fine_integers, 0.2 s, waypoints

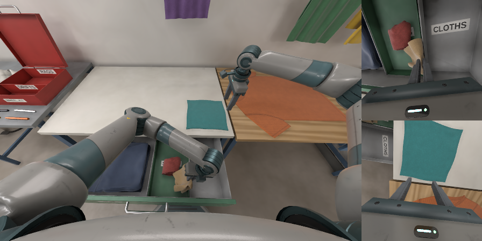R 637 -263 313, 9 0 -100, 100 0 9, 70. L 295 -50 99, 0 25 -97, 0 -97 -25, 8. Base. Head 0 51. Camera 131 -2 793, 62 0 -78, 0 -100 0
63707,-26329,31256,21812,21742,957,7027,29465,-4984,9944,-28850,-33,29,842,0,0,0,12,8982

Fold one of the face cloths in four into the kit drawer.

63711,-26320,31285,21700,21757,937,7027,29395,-8579,8489,-28756,-35,6,523,32,-1,-1,12,8980
